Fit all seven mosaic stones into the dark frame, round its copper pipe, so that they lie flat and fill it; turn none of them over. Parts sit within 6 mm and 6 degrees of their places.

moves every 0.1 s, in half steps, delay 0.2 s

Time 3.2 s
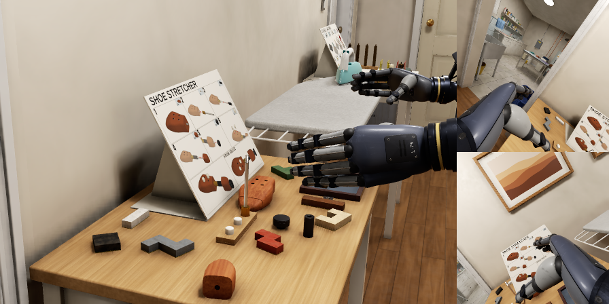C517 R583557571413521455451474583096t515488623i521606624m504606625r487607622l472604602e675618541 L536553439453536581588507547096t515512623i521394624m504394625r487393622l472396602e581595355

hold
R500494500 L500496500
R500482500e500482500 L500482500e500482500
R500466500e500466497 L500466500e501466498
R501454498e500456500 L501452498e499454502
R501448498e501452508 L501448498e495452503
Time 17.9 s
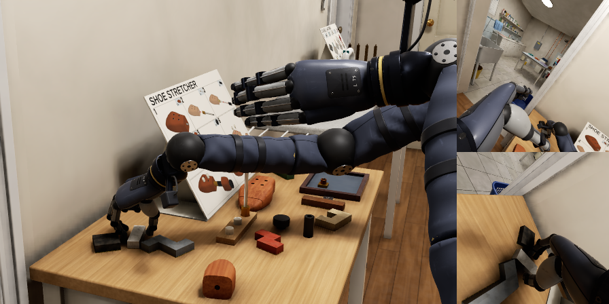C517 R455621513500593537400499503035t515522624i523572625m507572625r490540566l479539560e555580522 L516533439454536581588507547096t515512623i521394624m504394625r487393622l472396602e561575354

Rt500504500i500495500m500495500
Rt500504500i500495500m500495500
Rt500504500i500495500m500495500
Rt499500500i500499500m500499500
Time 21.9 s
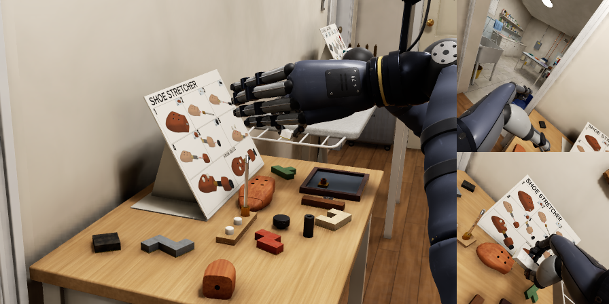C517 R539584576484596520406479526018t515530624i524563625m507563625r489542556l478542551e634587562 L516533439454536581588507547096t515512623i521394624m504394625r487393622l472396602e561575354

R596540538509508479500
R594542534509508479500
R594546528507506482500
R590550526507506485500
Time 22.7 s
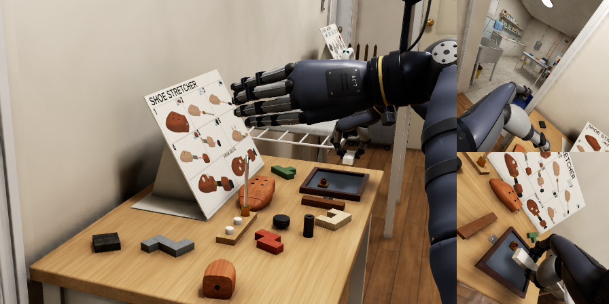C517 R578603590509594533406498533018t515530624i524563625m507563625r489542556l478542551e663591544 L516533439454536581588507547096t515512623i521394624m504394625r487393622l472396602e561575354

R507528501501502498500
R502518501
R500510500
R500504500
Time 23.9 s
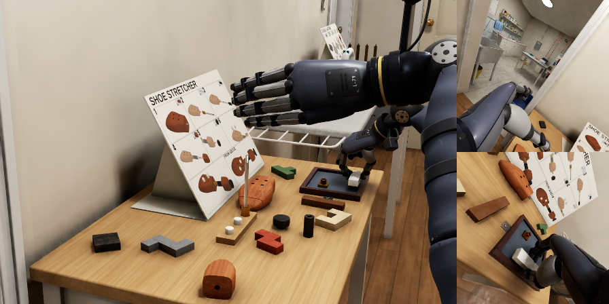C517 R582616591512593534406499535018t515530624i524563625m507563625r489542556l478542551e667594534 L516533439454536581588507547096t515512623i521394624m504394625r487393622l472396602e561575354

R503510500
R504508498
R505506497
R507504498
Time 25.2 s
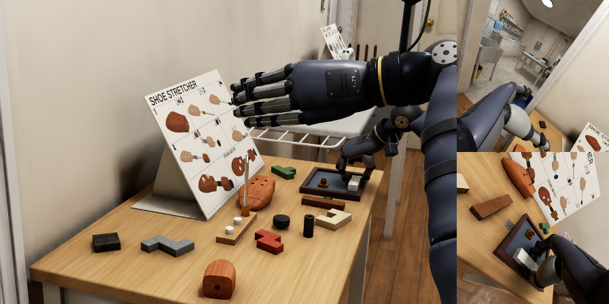C517 R582618590512593534406499535021t515529624i524565626m507566626r490542556l478542551e667594533 L516533438454536581588507547096t515512623i521394624m504394625r487393622l472396602e561575354

Rt501493501i500504500r500499504l500499504
Ri500502500l500499503
Rt501495501r500499506l501499505
Rt500500501m499500500
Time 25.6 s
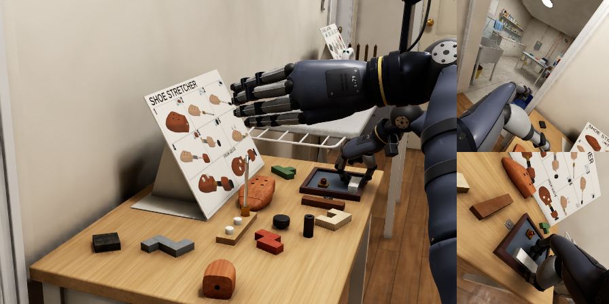C517 R582619590512593534406499535028t514526623i524569625m507569625r490541558l478541553e667594532 L516533438454536581588507547096t515512623i521394624m504394625r487393622l472396602e561575354

Rt500501500r500500504l501499504
Rr500500502
R500494500r500500502
R500484500t500501500l500500501
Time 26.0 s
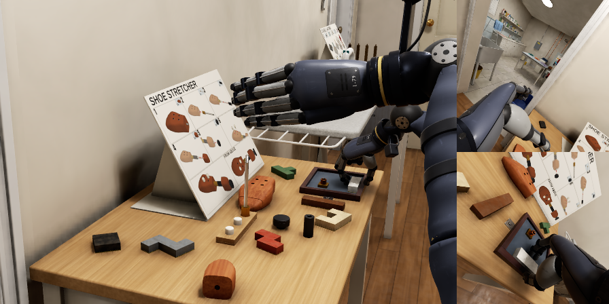C517 R582619591512593534406499535032t515523625i524570625m506570625r490540564l479539558e667594532 L516533439454536581588507547096t515512623i521394624m504394625r487393622l472396602e561575354

R500472500
R498462499
R498466499
R500478500
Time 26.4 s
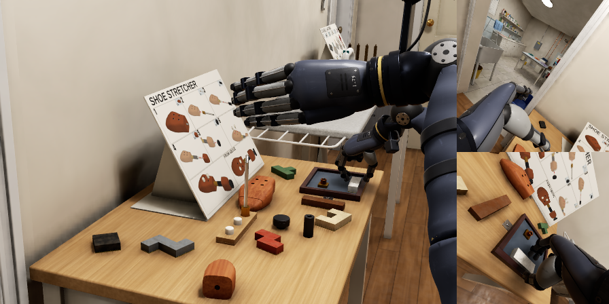C517 R582614591512593534406499535031t515524624i524570625m506570625r490540566l478539560e667593535 L516533439454536581588507547096t515512623i521394624m504394625r487393622l472396602e561575354

R500490500
hold
hold
hold
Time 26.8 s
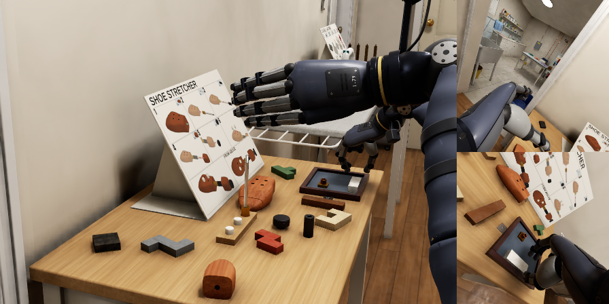C517 R582610590512593534406499535031t515524625i524570625m506570625r490540566l478539560e667592536 L516533439454536581588507547096t515512623i521394624m504394625r487393622l472396602e561575354

R493492505497502503500t500491500i500509500m500508500
R484484513495504509500t500483500i500517500m500517500
R470484524491510514500t500476500i500524500m500523500
R456486534488516521500t500480500i500519500m500520500
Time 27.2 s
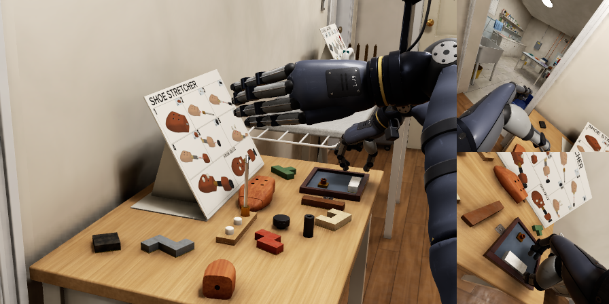C517 R580609592509594532407497536046t515516625i524578625m506578625r490540566l478539560e665593538 L516533438454536581588507547096t515512623i521394624m504394625r487393622l472396602e561575354

R439486543488522527500
R426488548489530529500
R418494549490538525500m500501500
R415500546489542517500
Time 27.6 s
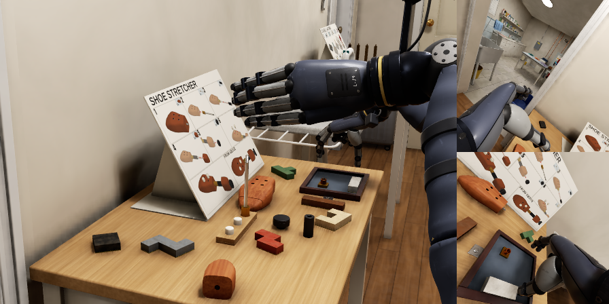C517 R569606599498597523414486549085t515497625i524596625m506597625r490540566l478539560e657596542 L516533439454536581588507547096t515512623i521394624m504394625r487393622l472396602e561575354

R413506545484542507500
R415510546480538499500
R424512541479532493500
R438516534482526493500
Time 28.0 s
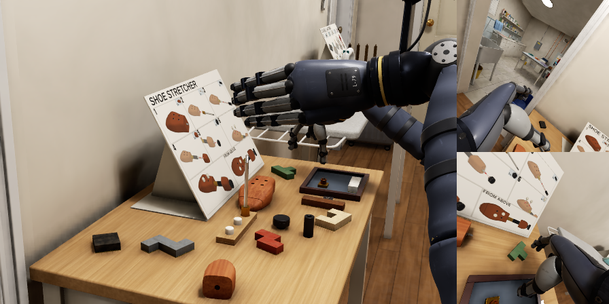C517 R548607610495599511437488577086t515496625i524597625m506597625r490540566l478539560e629598552 L516533438454536581588507547096t515512623i521394624m504394625r487393622l472396602e561575354

R458520525487518494500
R476520514491510498500
R489518504
R497514500500500500500
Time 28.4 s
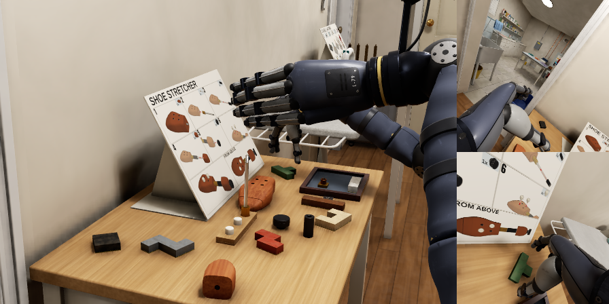C517 R538611616500600500449500586086t515496625i524597625m506597625r490540566l478539560e615594557 L516533439454536581588507547096t515512623i521394624m504394625r487393622l472396602e561575354

R500510500
hold
hold
hold
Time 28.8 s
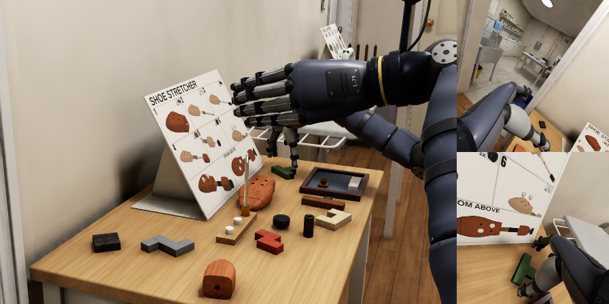C517 R538614616500600500449500586086t515496625i524597625m506597625r490540566l478539560e615595557 L516533439454536581588507547096t515512623i521394624m504394625r487393622l472396602e561575354

R501510498
R501522498
R501530498e509506495
R500530500
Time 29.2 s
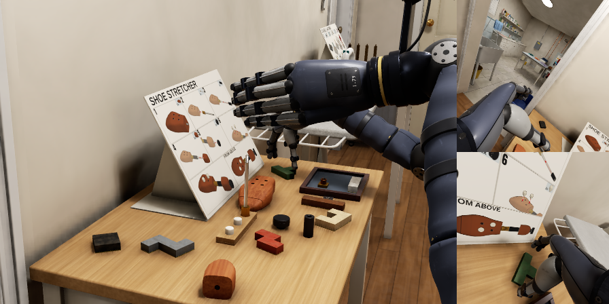C517 R538616616500600500449500586086t515496625i524597625m506597625r490540566l478539560e615595556 L516533439454536581588507547096t515512623i521394624m504394625r487393622l472396602e561575354

R500522500
R500512500
hold
hold
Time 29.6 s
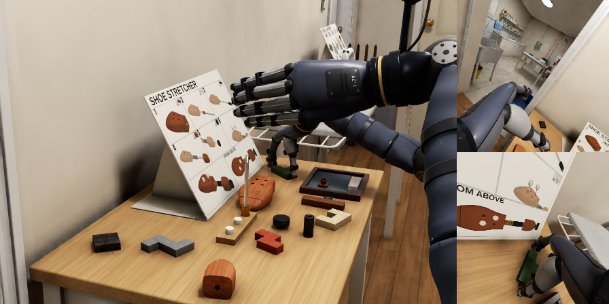C517 R538621616500600500449500586086t515496625i524597625m506597625r490540566l478539560e616596555 L516533439454536581588507547096t515512623i521394624m504394625r487393622l472396602e561575354

R500500500
hold
Rt500503500i499495500m500496500
Rt500504500m500495500
Ri500494500m500495500
Rt500503500i500494500m500495500
Rt500503500i500494500m500495500
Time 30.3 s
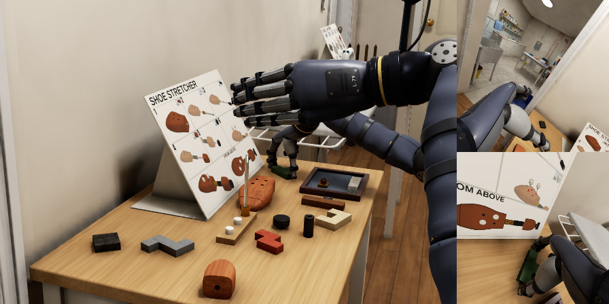C517 R538621616500600500449500586080t515499625i523593625m506594625r490540566l478539560e617596555 L516533439454536581588507547096t515512623i521394624m504394625r487393622l472396602e561575354

Rt500503500i500494500m500495500
Rt500499500i500500501m500495500
Ri500501500m500495500
Rt500505501i500496500m500498500
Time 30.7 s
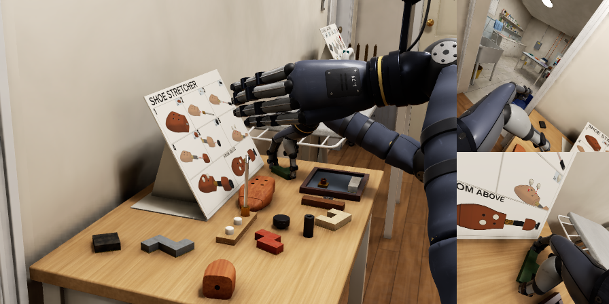C517 R538621616500600500449500586072t515501625i524588625m506588625r490540566l478539560e617596555 L516533439454536581588507547096t515512623i521394624m504394625r487393622l472396602e561575354

Rt501519500i499490499m500494499r500500498l501500498
Rt501531498i499485499m500488498r500500497
Rt501533497i499485499m500486497l501500497
Ri499483499m500485497r500500497
Rr500500497l501500497
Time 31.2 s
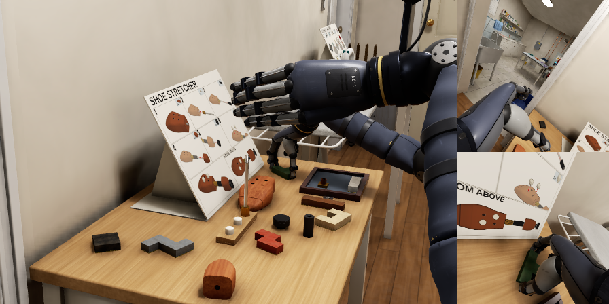C517 R538621616500600500449500586068t515503625i524586625m506587625r490540564l479539558e617596555 L516533439454536581588507547096t515512623i521394624m504394625r487393622l472396602e561575354

hold
Rr500500497l500500498
Rl500500498
hold
R501498498r500501498l500501498
R501486498
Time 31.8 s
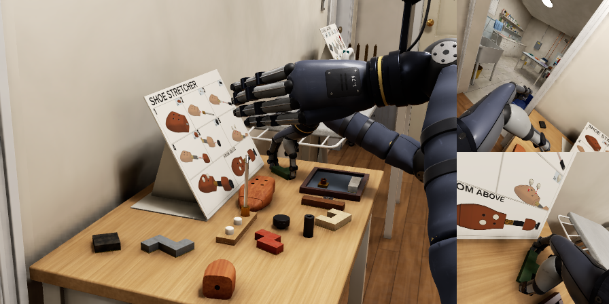C517 R538621616500600500449500586068t515503625i524586625m506586625r490540559l479539554e617596555 L516533439454536581588507547096t515512623i521394624m504394625r487393622l472396602e561575354

R503472497502500501500
R511464486507494504500t502531497r500501499l500501499
R524464471511486506500
R539468457514478509500
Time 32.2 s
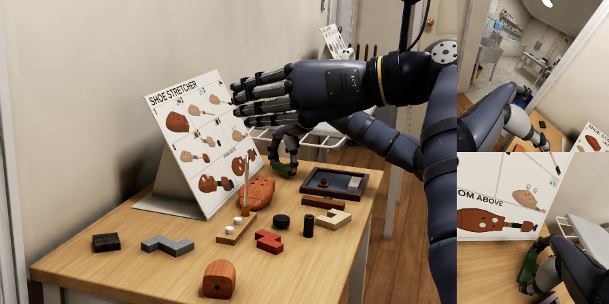C517 R538617615499600501448499586068t515503625i524586625m506586625r490541557l479540552e617596555 L516533439454537581588507547096t515512623i521394624m504394625r487393622l472396602e561575354

R546474447516472508500r499501499l500501499
R553482443516470506500
R554486438512468502500
R555490437505466497500
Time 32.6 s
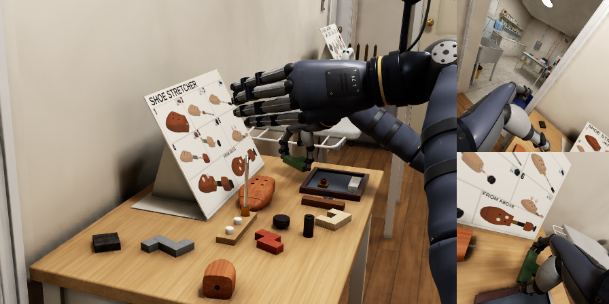C517 R548611604491599513432484572068t515503625i524586625m506586625r490542556l478542551e634601548 L516533439454536581588507547096t515512623i521394624m504394625r487393622l472396602e561575354

R555494437499466492500
R553498440493466489500
R549500444489468488500
R541502454487472487500
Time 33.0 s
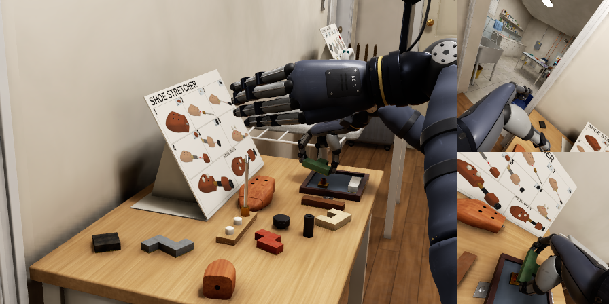C517 R559609592492599513418486555068t515503625i524586625m506586625r490542556l478542551e647600543 L516533439454536581588507547096t515512623i521394624m504394625r487393622l472396602e561575354

R533506463486478489500
R526508472488484493500
R519510480492488494500
R510512488495492496500
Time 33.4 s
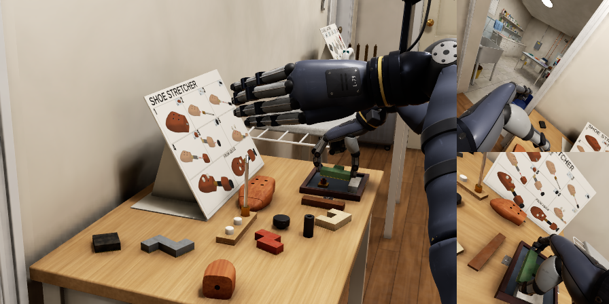C517 R568610581499600503407497538068t515503625i524586625m506586625r490542556l478542551e658595542 L516533439454536581588507547096t515512623i521394624m504394625r487393622l472396602e561575354

R504512495
R500508500498500499500
R500504500
hold
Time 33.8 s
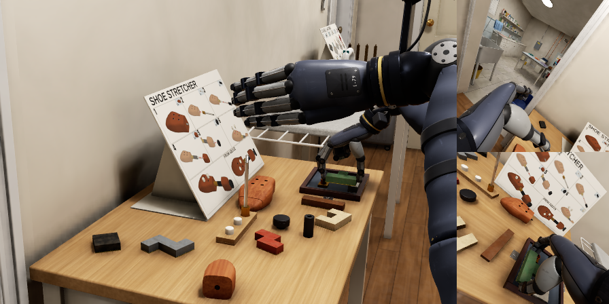C517 R570613580500600501406500534068t515503625i524586625m506586625r490542556l478542551e659595541 L516533439454536581588507547096t515512623i521394624m504394625r487393622l472396602e561575354

hold
hold
R500502500500502500500
R499508502
R498512499498502499500
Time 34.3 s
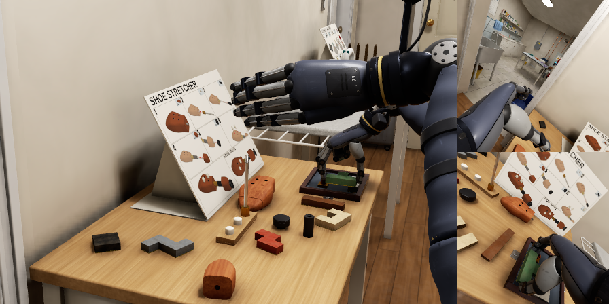C517 R570613580501600501406500535068t515503625i524586625m506586625r490542556l478542551e659595541 L516533439454536581588507547096t515512623i521394624m504394625r487393622l472396602e561575354

R500514500
R505508504500500500500
R508502509t503532497r500501500
hold
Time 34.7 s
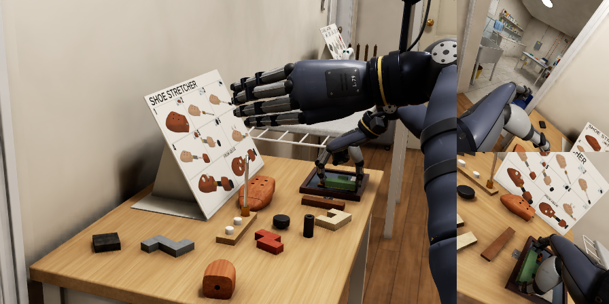C517 R570616580501600500407501536068t515503625i524586625m506586625r490542556l478542551e659596540 L516533439454536581588507547096t515512623i521394624m504394625r487393622l472396602e561575354

hold
hold
R498500499
hold
R501500498
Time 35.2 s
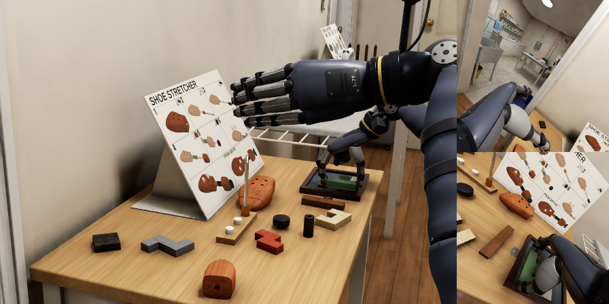C517 R571616581501600500407501536068t516503625i524586625m506586625r490543556l478542551e659596540 L516533439454536581588507547096t515512623i521394624m504394625r487393622l472396602e561575354

R501502498
R500504500
R501504498
R503502497
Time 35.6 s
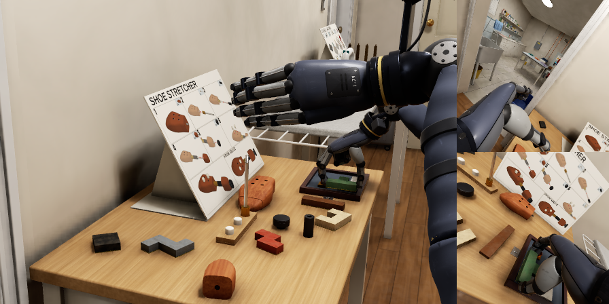C517 R571616581501600500407501536068t516503625i524586625m506586625r490543556l478542551e659596540 L516533439454536581588507547096t515512623i521394624m504394625r487393622l472396602e561575354

hold
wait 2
Rt500516500i499492500m500493499
Rt499500500i500500501m500499500
Rt500498500i500501500m500501500
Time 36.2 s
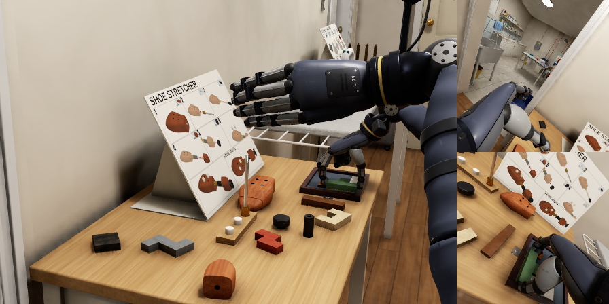C517 R571617580501600500407501536068t516503625i524586625m506586625r490543556l478542551e660596539 L516533439454536581588507547096t515512623i521394624m504394625r487393622l472396602e561575354

Rt500497500i500502500m500503500
Rt501497500i500504499m500504500
hold
Rt500499500i500506500m500505500r500499502l500499501
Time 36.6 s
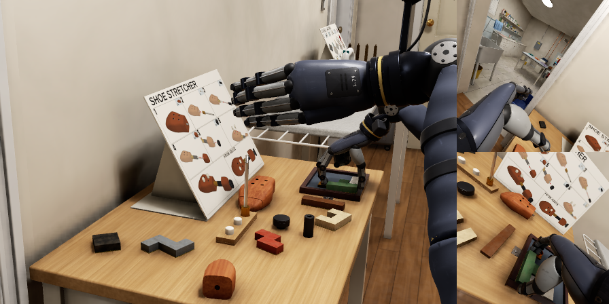C517 R571617580501600500407501536074t516500625i524589626m506589625r490543556l478542551e660596539 L516533439454536581588507547096t515512623i521394624m504394625r487393622l472396602e561575354

Rt499501500m500504500r500500504l501498505
Rr500499504l500499504
Rr500497504l501498504
Rr500498504l501499505
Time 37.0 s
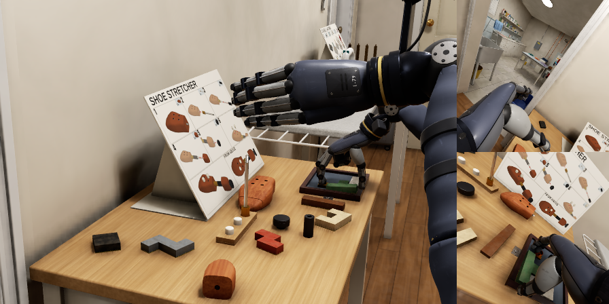C517 R571617580501600500407501536081t516498625i524595625m506594625r490542559l478540553e660596539 L516533439454536581588507547096t515512623i521394624m504394625r487393622l472396602e561575354

Rr500499505l501499504
R500494500
R500482500l500500501
R501470498
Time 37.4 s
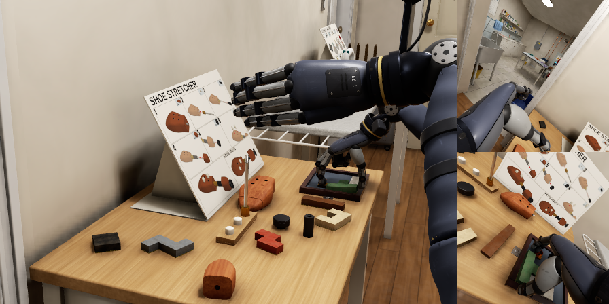C517 R571616580501600500407501536081t515499625i524595625m506595625r490540565l479539559e659596539 L516533439454536581588507547096t515512623i521394624m504394625r487393622l472396602e561575354

R503462500
R500464500
R500478500
R500490500
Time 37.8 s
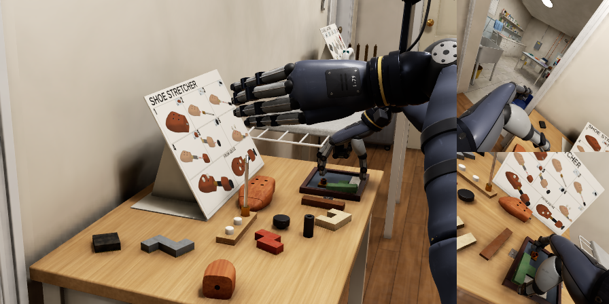C517 R571609580501600500407501536081t515499625i524595625m506595625r490540566l478539559e659594543 L516533439454536581588507547096t515512623i521394624m504394625r487393622l472396602e561575354

hold
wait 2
Rt500504500i500495500m500495500
R503502500
R506502499i500495500m500495500
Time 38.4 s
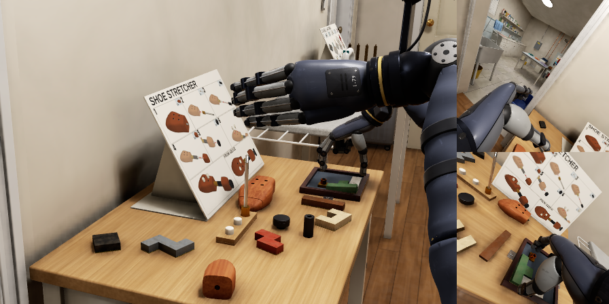C517 R571608580501600500407501536081t515499625i524595625m506595625r490540566l478539559e659594543 L516533439454536581588507547096t515512623i521394624m504394625r487393622l472396602e561575354

R507502498t500503500i500495500m500495500
R508502496t499503500i500495500m500495500
R509502495t499503500i500495500m500495500
R512502495t500503500i500495500m500495500
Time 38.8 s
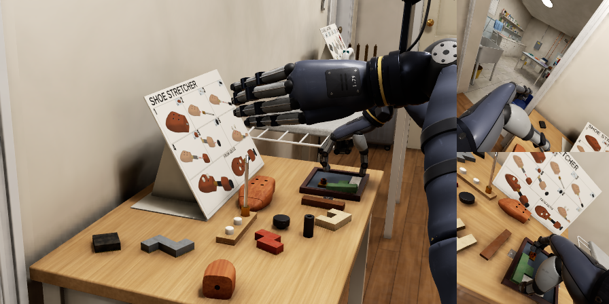C517 R572608580501600500407501536070t516503625i524589625m506589625r490540566l478539559e659594543 L516533439454536581588507547096t515512623i521394624m504394625r487393622l472396602e561575354

R512504495t500503500i500495500m500495500
R514506496t500503500i500495500m500495500
R515506494t500504500i500495500m500495500
R515504494499500502500i500495500m500495500
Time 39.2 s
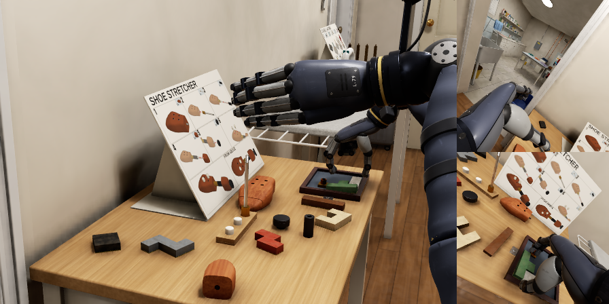C517 R574609579501600500407501536060t515507625i524582625m506582625r490540566l478539559e661594540 L516533439454536581588507547096t515512623i521394624m504394625r487393622l472396602e561575354

R515504494t500504500i500495500m500495500
R515504494t500504500i500495500m500495500
R515504494t500504500i500495500m500495500
R515506494t500505500i500495500m500495500
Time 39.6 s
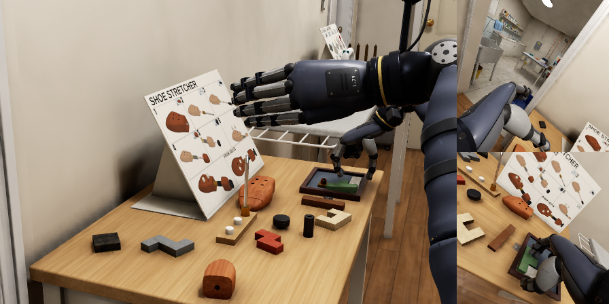C517 R578610578500600500407500536050t515511625i524576625m506576625r490540566l478539559e664594537 L516533439454536581588507547096t515512623i521394624m504394625r487393622l472396602e561575354

R515506494t500505500i500495500m500495500
R515504494t500505500i500495500m500495500
R514504493t500505500i500495500m500495500
R512504495t500506500i500495500m500495500
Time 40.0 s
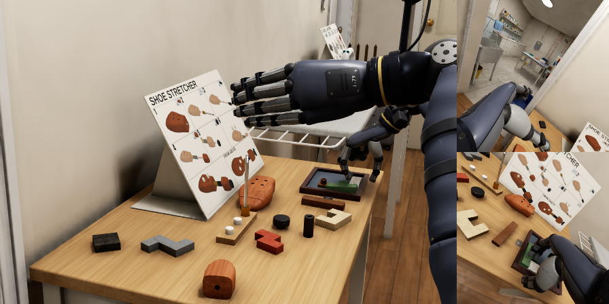C517 R581611576500600500407500536037t515517625i524569625m506569625r490540566l478539559e668594533 L516533439454536581588507547096t515512623i521394624m504394625r487393622l472396602e561575354

R511504496t500506500i500495500m500495500
R508502496t500506500i500495500m500495500
R507502498t500506500i500495500m500495500
Rt500506500i500494500m500494500
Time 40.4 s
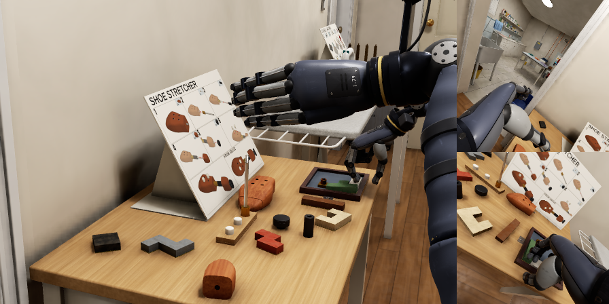C517 R584612575500600500407500536024t515524625i524563626m506563626r490540566l479539559e669594530 L516533439454536581588507547096t515512623i521394624m504394625r487393622l472396602e561575354

R503504500t500506500i500495500
R503520500t500506500
R501534498t500506500
R497526500t500506500
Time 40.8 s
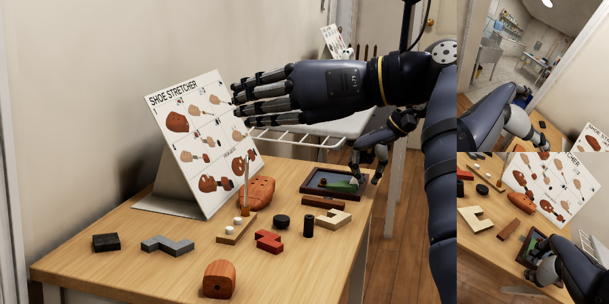C517 R585613575500600500407500536011t515531625i524557626m506556626r490540566l478539559e670594528 L516533439454536581588507547096t515512623i521394624m504394625r487393622l472396602e561575354

R494510501t500505498i499498499m500498499
R495502503t500503500i500500499m500500499
R495500503i500501500m500501500
R496500502i500501501m500501501
